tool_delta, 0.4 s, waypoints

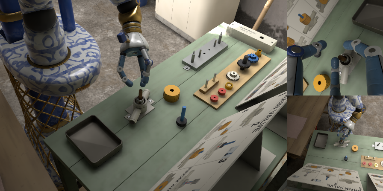R 5 582 634, 16 59 -79, -60 70 40, 39, tips 0 -28 147, 23 14 147, -24 14 147. Camera 717, 2 71 70, 100 -3 0

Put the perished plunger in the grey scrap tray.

R489499496500500500501t500500500i500500500m500500500
